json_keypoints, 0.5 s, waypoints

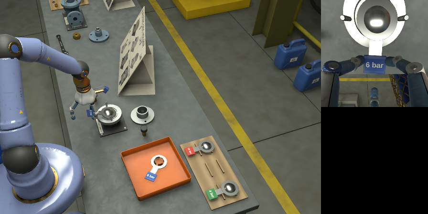R 309 315 110, 0 0 -100, -49 -87 0, 70, tips 0 -29 147, 23 17 147, -61 36 147. Base. Camera 284 -742 1222, 22 65 -73, 95 -32 0
{"arm": {"points": [308.7, 315.8, 229.9, 330.6, 354.6, 109.8, 286.4, 276.3, 110.1], "thumb": [0.0, -29.0, 146.9], "index": [23.1, 17.3, 146.7], "middle": [-61.5, 35.6, 146.5]}, "base": [0.0, 0.0, 0.000]}

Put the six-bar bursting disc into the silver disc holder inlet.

{"arm": {"points": [308.5, 315.3, 226.1, 325.9, 348.2, 106.0, 290.7, 281.8, 106.3], "thumb": [0.0, -12.5, 140.6], "index": [6.7, -5.3, 135.7], "middle": [-61.1, 35.1, 146.3]}, "base": [-0.1, 0.0, 0.000]}
